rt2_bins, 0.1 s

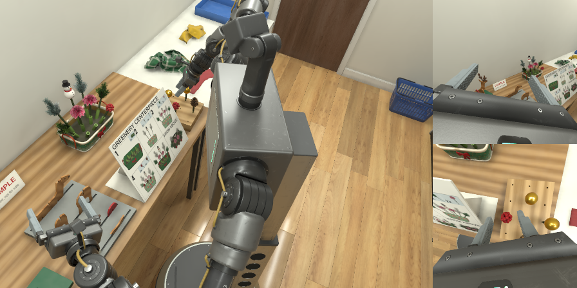R 225 -608 211, 48 -1 -88, -4 -100 -1, 53. L 512 246 513, 57 -82 -7, -79 -53 -30, 110. Base. Camera 262 736 1295, -13 -68 -72, -99 5 14

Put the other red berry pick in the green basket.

0 127 128 123 127 128 130 133 128 128 128 128 128 128 0 128 128 128
